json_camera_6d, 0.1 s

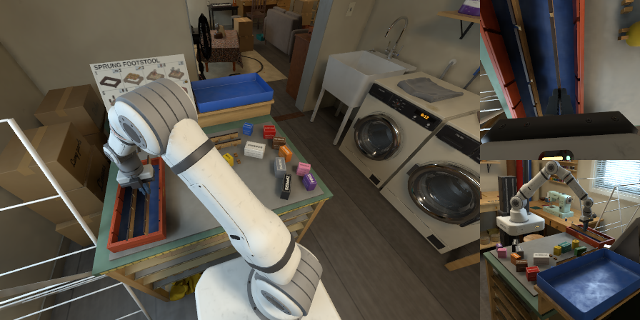R -369 122 744, 0 69 72, 96 -20 19, 4. Base. Camera 715, 0 -68 -73
{"arm": {"position": [-0.369, 0.122, 0.744], "rotation": [-0.275, -0.694, 0.666, 0.961, -0.200, 0.188], "gripper": 0.004}, "base": [0.000, 0.000, 0.000]}

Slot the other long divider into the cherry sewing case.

{"arm": {"position": [-0.369, 0.126, 0.749], "rotation": [-0.275, -0.686, 0.674, 0.961, -0.203, 0.186], "gripper": 0.000}, "base": [0.000, 0.000, 0.000]}
